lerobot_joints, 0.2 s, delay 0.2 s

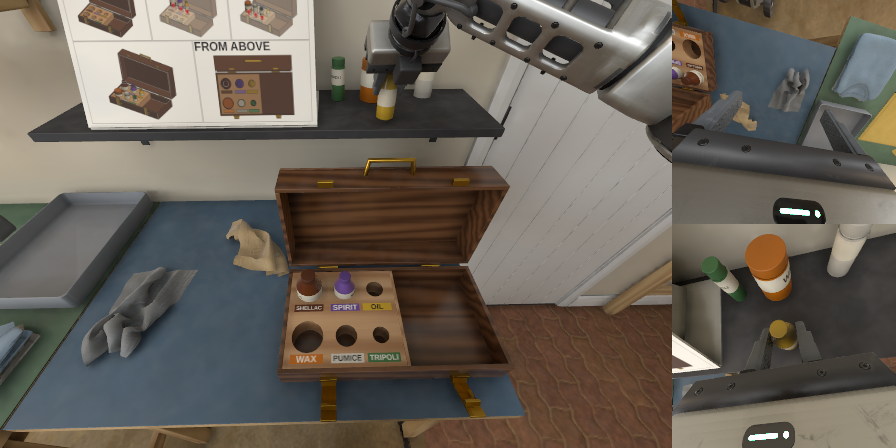R joints 97 24 -77 80 -119 79 50, 634 -95 401, 67 6 -74, 8 -100 0, 32. L joints 168 87 -136 120 109 -115 37, 292 385 382, 0 0 -100, -3 100 0, 110. Torso joints 484. Base. Head 0 45. Camera 121 0 559, 71 0 -71, 0 -100 0
{"right_j1.pos": 96.5, "right_j2.pos": 24.2, "right_j3.pos": -77.1, "right_j4.pos": 79.9, "right_j5.pos": -119.2, "right_j6.pos": 79.3, "right_j7.pos": 50.2, "right_grip.pos": 29, "left_j1.pos": 167.7, "left_j2.pos": 87.4, "left_j3.pos": -136.4, "left_j4.pos": 119.5, "left_j5.pos": 109.2, "left_j6.pos": -115.3, "left_j7.pos": 36.7, "left_grip.pos": 100, "t1.pos": 483.9, "forward.pos": 0.0, "left.pos": 0.0, "turn_left.pos": 0.0, "pan.pos": 0.0, "tilt.pos": 45.1}

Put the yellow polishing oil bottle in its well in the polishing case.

{"right_j1.pos": 97.7, "right_j2.pos": 29.5, "right_j3.pos": -74.9, "right_j4.pos": 90.4, "right_j5.pos": -116.1, "right_j6.pos": 82.5, "right_j7.pos": 50.8, "right_grip.pos": 26, "left_j1.pos": 167.7, "left_j2.pos": 87.4, "left_j3.pos": -136.4, "left_j4.pos": 119.5, "left_j5.pos": 109.2, "left_j6.pos": -115.3, "left_j7.pos": 36.7, "left_grip.pos": 100, "t1.pos": 483.9, "forward.pos": -0.1, "left.pos": 0.0, "turn_left.pos": 0.0, "pan.pos": 0.1, "tilt.pos": 45.0}
